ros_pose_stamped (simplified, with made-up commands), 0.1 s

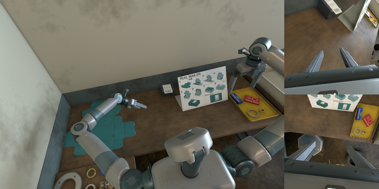R 418 -456 422, 0 0 -100, 0 -100 0, 128. L 698 117 107, 11 -67 -73, -59 -64 50, 66. Base. Camera -151 153 1101, 71 -5 -71, -17 -98 -11
right_pose: {position: {x: 0.4180, y: -0.4559, z: 0.4219}, orientation: {x: -1.000, y: 0.000, z: 0.001, w: 0.001}}
right_gripper: {position: 0.1280}
left_pose: {position: {x: 0.6983, y: 0.1165, z: 0.1066}, orientation: {x: 0.890, y: -0.271, z: 0.164, w: 0.328}}
left_gripper: {position: 0.0660}
base: {forward: 0.0000, left: 0.0000, turn_left: 0.000}

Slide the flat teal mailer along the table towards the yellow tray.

right_pose: {position: {x: 0.4182, y: -0.4560, z: 0.4222}, orientation: {x: -1.000, y: 0.000, z: 0.000, w: 0.000}}
left_pose: {position: {x: 0.6907, y: 0.1898, z: 0.0957}, orientation: {x: 0.927, y: -0.227, z: 0.129, w: 0.268}}
left_gripper: {position: 0.0710}
base: {forward: -0.0001, left: -0.0001, turn_left: 0.000}
